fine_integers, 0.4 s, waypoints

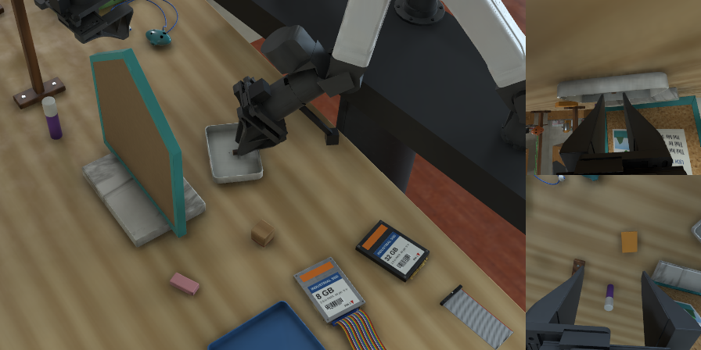R 399 -300 176, -5 -4 -100, -5 100 -4, 75. L 324 -48 26, 64 -44 -63, 57 82 0, 24. Camera 958 629 1083, -45 -44 -77, -73 68 4
39877,-30040,17584,713,-30884,613,7500,32422,-4777,2592,6735,21689,-3215,2399

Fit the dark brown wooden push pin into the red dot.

39876,-30037,17584,714,-30884,613,7500,32322,-4733,1717,6805,21660,-3209,2400
